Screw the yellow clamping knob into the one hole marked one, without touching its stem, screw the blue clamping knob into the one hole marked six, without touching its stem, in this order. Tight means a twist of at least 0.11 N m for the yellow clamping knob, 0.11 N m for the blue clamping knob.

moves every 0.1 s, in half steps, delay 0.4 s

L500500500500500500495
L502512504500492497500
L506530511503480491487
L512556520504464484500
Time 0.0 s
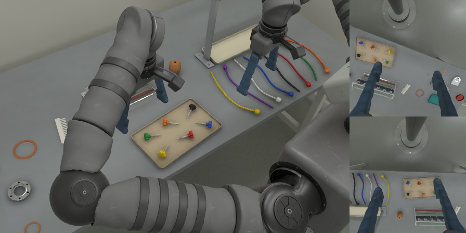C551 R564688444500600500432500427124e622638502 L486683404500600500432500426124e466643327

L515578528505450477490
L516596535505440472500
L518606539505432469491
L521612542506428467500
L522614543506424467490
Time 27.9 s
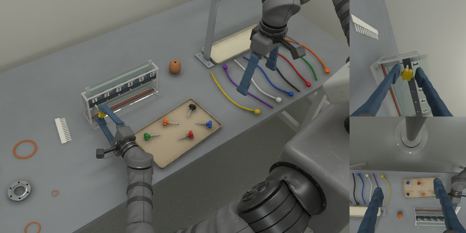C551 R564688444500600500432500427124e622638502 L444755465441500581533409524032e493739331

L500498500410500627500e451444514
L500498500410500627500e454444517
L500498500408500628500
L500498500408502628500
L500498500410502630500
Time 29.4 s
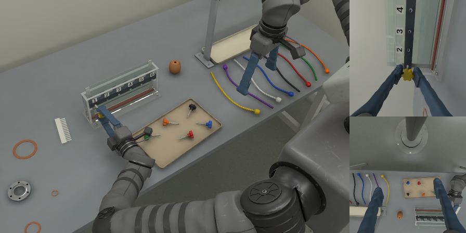C551 R564688444500600500432500427124e622638502 L444755466441500581478596484031e472711343

L500502500588500376500e523546473
L499500499590500373500e525544474
L499500499592500372500e526546475
L499500499592500372500e531548477
L500500500592500372500e535550478
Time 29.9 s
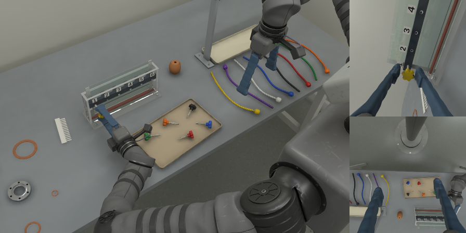C551 R564688444500600500432500427124e622638502 L444755466441501581522596516037e474716339

L500500500590500373500e536550479
L501500499590500373500e539550482
L501500499592500372500e542552485
L499500499592498372500e546552486
L499500499592498372500e549554489
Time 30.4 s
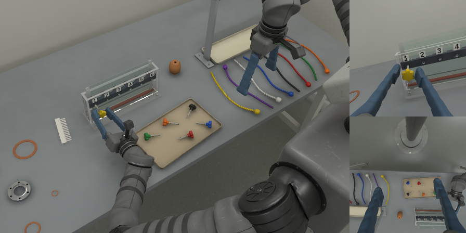C551 R564688444500600500432500427124e622638502 L444755466442500581580518557037e481726334

L499500499586498380483e551550493
L499500499562500415500e538536495
L500500500529500461500
L500500500482500524500
L501498501447500576500
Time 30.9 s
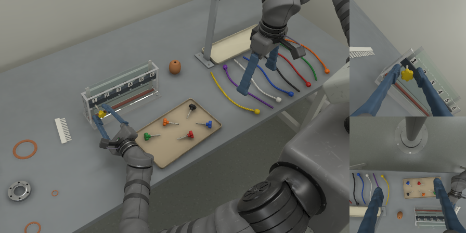C551 R564688444500600500432500427124e622638502 L444755466441500581548420535037e490736332

L501498501423500609500
L501500501412500624500e451448511
L501500501408500628500e451444514
L500500500408500628500e454444517
L500500500408502628500
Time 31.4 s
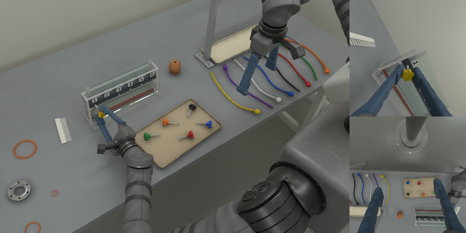C551 R564688444500600500432500427124e622638502 L444755466441500581565440547023e489735332

L500500500408502628500
L500500500408502628500
L500500500410500630500
L499500499410500630500e470448526
L499500499408500628500
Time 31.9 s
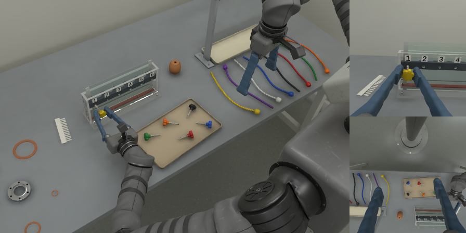C551 R564688444500600500432500427124e622638502 L444755466441500581576535555023e479724335

L499500499408500628500
L499500499414500622514
L499498499438500588500
L499498499471500539500
L500498497516500474500
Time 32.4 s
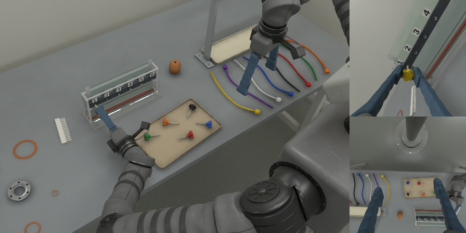C551 R564688444500600500432500427124e622638502 L444755466441500581508600506023e474714341

L503500500553502424500e509524481
L503500500578500389500e518538476
L500500500588500376500e522544474
L500500500590500373500e526548472
L499500499592500372500e528548474
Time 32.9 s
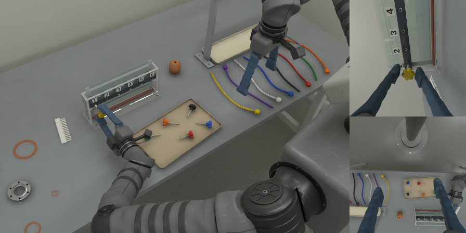C551 R564688444500600500432500427124e622638502 L444755466441500581488599491037e473712341

L499500499592500372500
L499500499592500372500
L500500500590500373500
L500500500592500372500
L500500500592500372500e542550485
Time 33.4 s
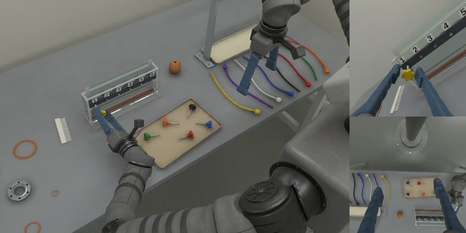C551 R564688444500600500432500427124e622638502 L444755466441500581566558547037e478721336

L499500499592498372500e544548486
L499500499590498373500e546548489
L501500499586500380500e549550492
L500500497563500414500
L501500499536500451500
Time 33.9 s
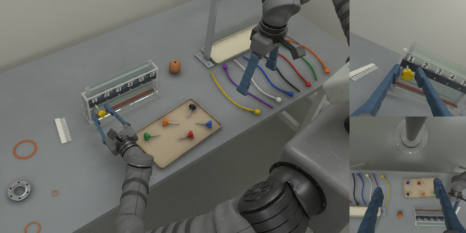C551 R564688444500600500432500427124e622638502 L444755466442500581571453552037e486732333

L500500500
hold
hold
hold
L500500500499500501483
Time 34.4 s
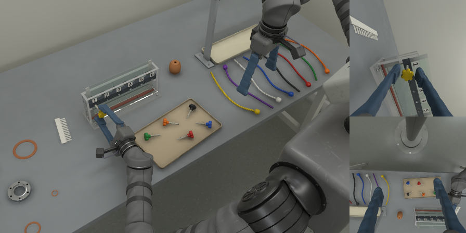C551 R564688444500600500432500427124e622638502 L444755466441500581530407521037e492738331

L500500500493500510500
L499500501469500545500
L499500501441500582500
L499500501422500611500
L500498500414500622500e451446511
L500498500410500627500e451444514
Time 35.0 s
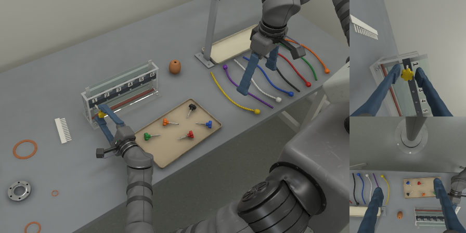C551 R564688444500600500432500427124e622638502 L444755466441500581536411526037e492738332

L500498500408500628500e454444517
L500498500408500628500e458448518
L500498500410500630500e462450519
L500498500410500630500e467450521
L500498500410500630500e468450522
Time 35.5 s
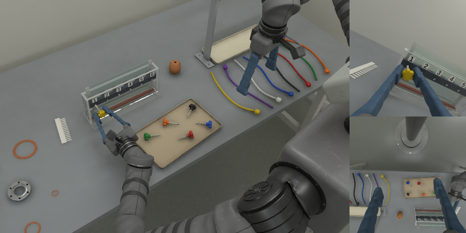C551 R564688444500600500432500427124e622638502 L444755466441500581581491558022e482728334

L500498500408500628500e469450523
L500498500408500628500e472450526
L500498497408500628500e474450528
L500498497415502621515
L500498497440500586500
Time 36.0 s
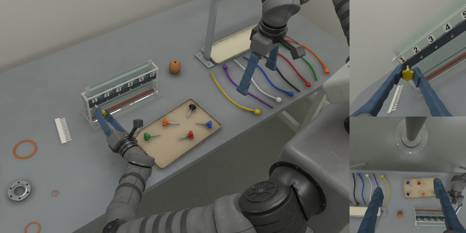C551 R564688444500600500432500427124e622638502 L444755466441500581542586530022e476718339

L500498497471500539500
L500498497518500476500
L501500499553500424500
L501502501577500391500
L500502500588500376500e522544474
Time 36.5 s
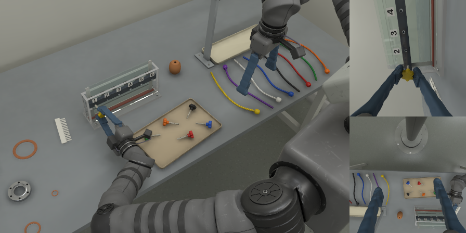C551 R564688444500600500432500427124e622638502 L444755466441500581473594481033e472710343

L500500500590500373500
L500500500592500372500
L500500500592500372500
L500500500592500372500
L499500499592500372500e535548481
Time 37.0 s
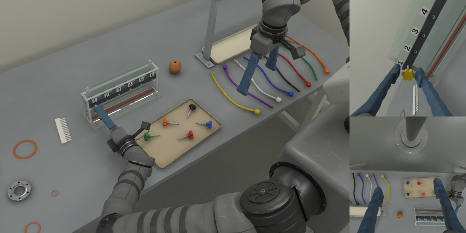C551 R564688444500600500432500427124e622638502 L444755466441500581539588528037e475718338

L499500499592500372500e536546482
L499500499592500372500e539548485
L501500499590500373500e544550486
L501500499590500373500e549552489
L501500499586498380483e549550492
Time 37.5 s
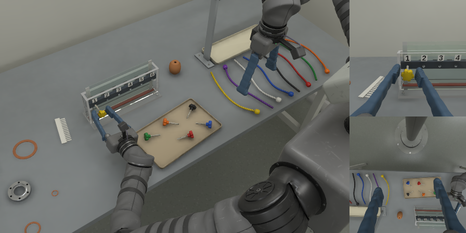C551 R564688444500600500432500427124e622638502 L444755466442500581581495558037e482727334

L499500499562498415500e538536495
L499500499529500461500
L497500500482500524500
L501498501447500576500
L501498501423500609500
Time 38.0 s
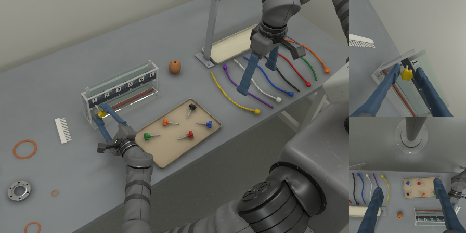C551 R564688444500600500432500427124e622638502 L444755466441500581538412527036e491737332

L501498501412500624496
L501500501410500627500e452446515
L500500500408500628500
L500500500408502628500
L500500500408502628500
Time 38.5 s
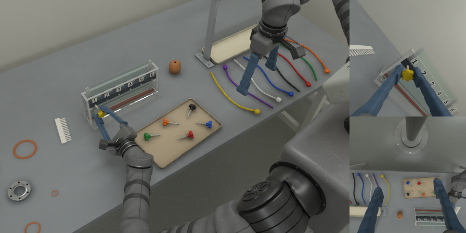C551 R564688444500600500432500427124e622638502 L444755466441500581570449551023e486732333

L500500500410502630500
L500500500410500630500e467448523
L499500499408500628500
L499500499408500628500
L499500499408500628500
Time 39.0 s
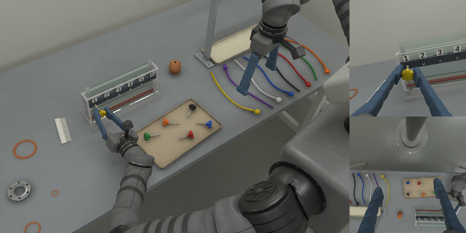C551 R564688444500600500432500427124e622638502 L444755466441500581568555549023e478722336

L499500499414500622514
L499498499438500585500
L499498499471500539500
L499498499516500474500e500502494
L501500499553500424500e511524483
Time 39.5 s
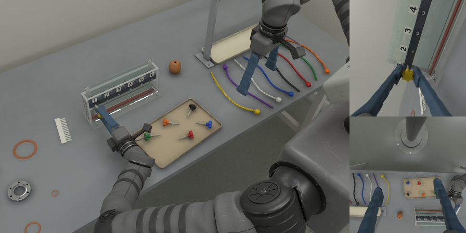C551 R564688444500600500432500427124e622638502 L444755466441500581490599493023e473713342

L501500501577500391500e518538476
L501500499588500376500e522546471
L501500499590500373500e526548472
L500500500592500372500e528548474
L500500500592500372500e531550477
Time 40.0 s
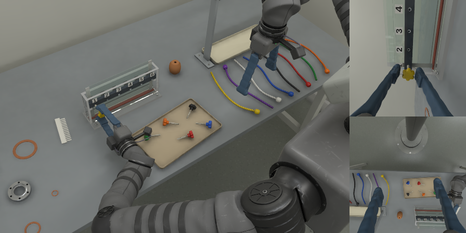C551 R564688444500600500432500427124e622638502 L444755466441501581505600503037e473713341

L499500499592500372500e533550477
L499500499592500372500e536550479
L500500500592500372500e539550482
L500500500590500373500e542552485
L501500499590498373500e546552486
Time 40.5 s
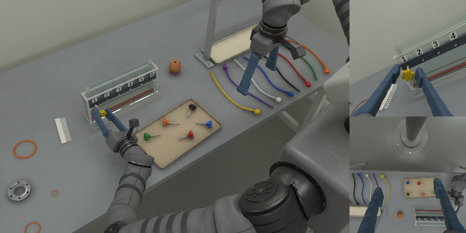C551 R564688444500600500432500427124e622638502 L444755466442500581575539554037e479723336

L500500497590498373500e549552489
L501500499588498379500
L499500499563500414500
L499500499536500451500
hold
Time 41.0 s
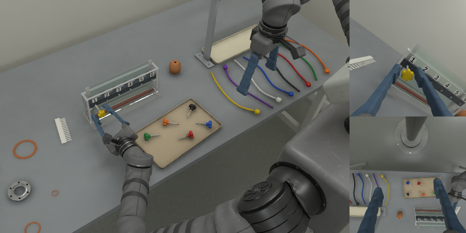C551 R564688444500600500432500427124e622638502 L444755466442500581561435544037e487734332

hold
hold
hold
L500502500499500501483
L500502500493500510500
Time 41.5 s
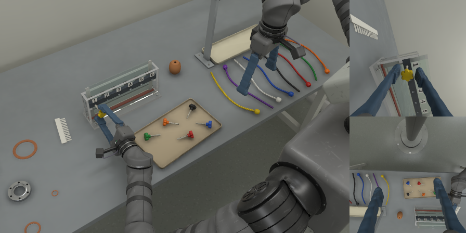C551 R564688444500600500432500427124e622638502 L444755466441500581530407521037e492738332

L500500500469500545500
L499500501441500582500
L500498500422500611500e452452510
L500498500414500622500e449446513
L500498500410500627500e452446515
L500498500408500628500e457448517
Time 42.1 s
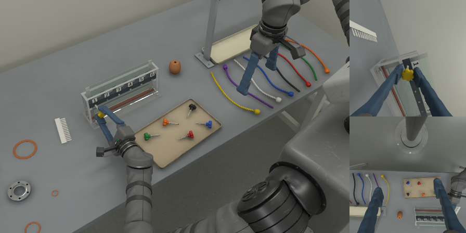C551 R564688444500600500432500427124e622638502 L444755466441500581547419534024e490736332

L500498500408500628500e461448518
L500500500410502630500e462450519
L500500500410502630500e467450521
L500500500408502628500e468450522
L500500500408500628500e471450525
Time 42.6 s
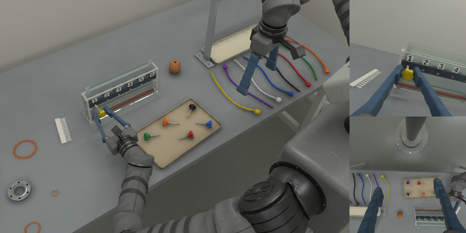C551 R564688444500600500432500427124e622638502 L444755466441500581580514558024e481726335

L499500499408500628500e472450526
L499498499408500628500e475450529
L499498499415500621513e478452529
L499498499438500585500
L499498499471500539500
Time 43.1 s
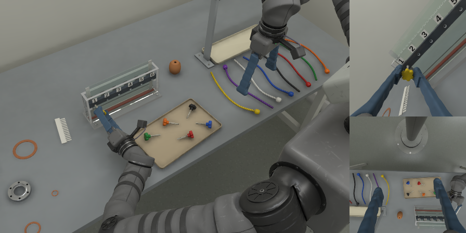C551 R564688444500600500432500427124e622638502 L444755466441500581525595518024e474716340

L501500499516500474500
L501500501553500424500
L501500501577500391500
L501500499589500378500
L501500499590500373500e526546472
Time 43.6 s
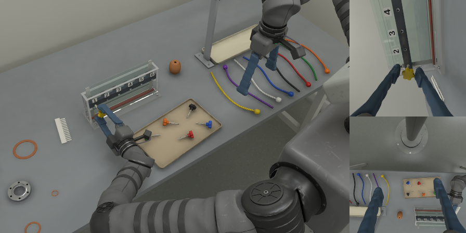C551 R564688444500600500432500427124e622638502 L444755466441500581477596483037e472710343

L500502497592500372500e526546475
L500500500592500372500e528544477
L500500500592500372500e532548478
L500500500592500372500e536550479
L500500500592500372500e539550482
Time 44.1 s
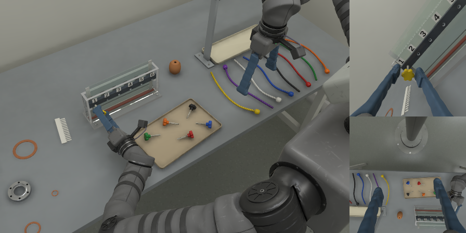C551 R564688444500600500432500427124e622638502 L444755466441500581554575538037e476719338

L499500499592500372500e541552483
L499500499590500373500e545552485
L499500499590500373500e549552489
L500500500586498380483e549550492
L499500499562498415500e537536496
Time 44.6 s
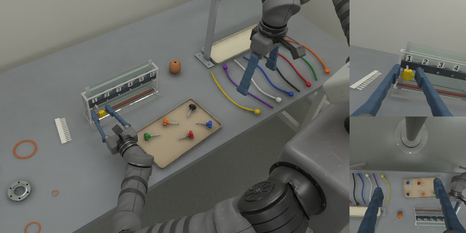C551 R564688444500600500432500427124e622638502 L444755466442500581578473556037e483729334

L500500500529500461500
L499500499482500524500
L501498501447500576500
L501498501423500609500
L500498500412500624500
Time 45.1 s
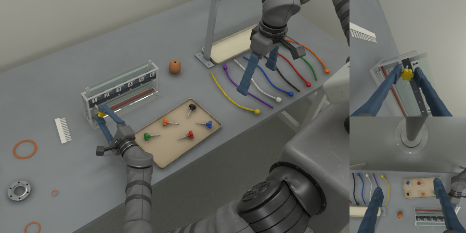C551 R564688444500600500432500427124e622638502 L444755466441500581533409524024e492738332

L500498500408500628500e452446515
L500500500408500628500e454444517
L500500500408500628500
L500500500410500630500
L500500500408502628500
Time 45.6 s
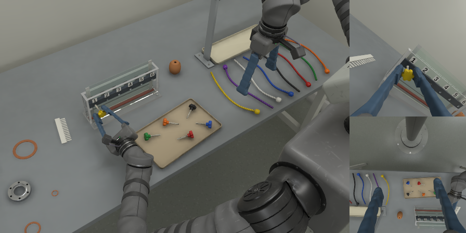C551 R564688444500600500432500427124e622638502 L444755466441500581577470556024e484730334

L500500500408502628500
L499500499408500628500e470448526
L499500499410500630500e471448528
L499500499408500628500e474446530
L499498499415500621513
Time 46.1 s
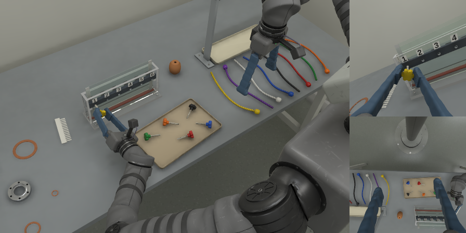C551 R564688444500600500432500427124e622638502 L444755466441500581556572540024e477720338

L499498499438500585500
L499498499471500539500
L501500499516500474500
L501500501553500424500
L501500501578500392500
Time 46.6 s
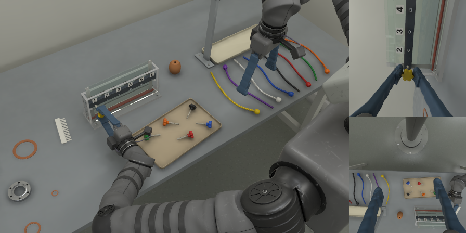C551 R564688444500600500432500427124e622638502 L444755466441500581478596484029e472711343

L500500500589500378500e522544471
L499500499590500373500e523544473
L500500497592500372500e525544474
L501500499592500372500e529546475
L501500499592500372500
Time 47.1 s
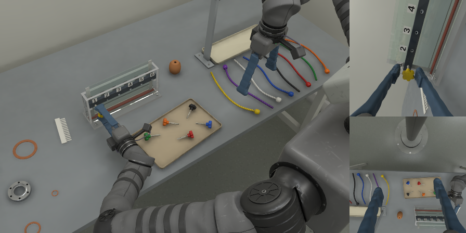C551 R564688444500600500432500427124e622638502 L444755466441500581522596516037e474716340

L500500500592500372500
L500500500592500372500
L500500500592500372500e541550483
L499500499590500373500e544550486
L499500499590500373500e546550489
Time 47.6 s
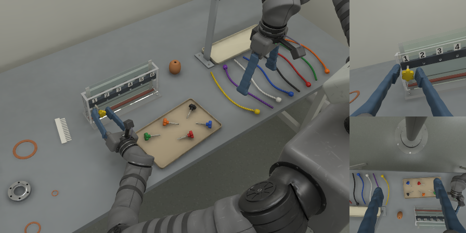C551 R564688444500600500432500427124e622638502 L444755466441500581580518558037e480725335

L499500499586498380500e549550492
L499500499563498414500
L500500500536498451500
hold
hold
